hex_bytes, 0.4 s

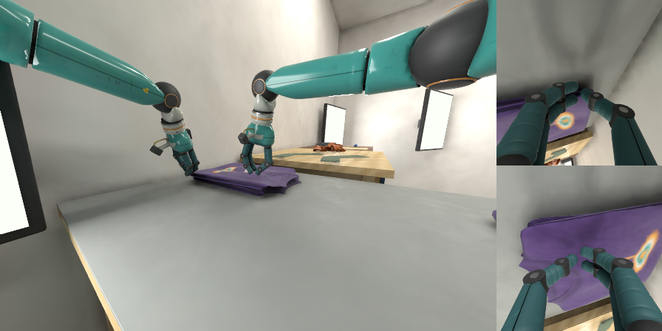R 22 101 508, -9 94 33, -79 -27 55, 4, tips 0 -11 145, 12 10 147, -12 10 146. L -205 109 551, 0 87 49, -80 -30 53, 3, tips 0 11 146, 12 -10 147, -12 -10 147. Base. Head -4 10. Camera 167, 0 17 98, 100 0 0

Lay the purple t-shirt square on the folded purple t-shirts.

8297F3889800800800F7D8008008008008008008008008008587D18D1800800800F85800800800800800800800800800800800800800800
